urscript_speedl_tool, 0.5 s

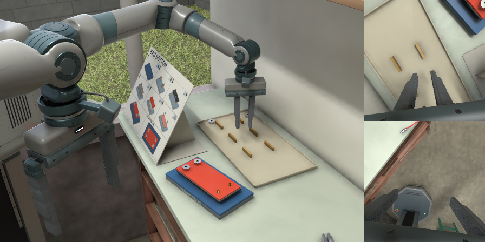R -190 457 532, 0 100 0, -57 0 -83, 128. L 176 720 1208, -1 100 -1, -100 -1 -3, 32. Camera 809, -3 50 87, 100 5 0

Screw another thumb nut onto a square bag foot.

speedl(in_tool([0.000, 0.000, 0.000, 0.00, 0.00, 0.00]), a=5) # right
rq_move(0) # right
speedl(in_tool([-0.210, -0.098, 0.001, -0.01, 0.00, -1.58]), a=5) # left
rq_move(192) # left
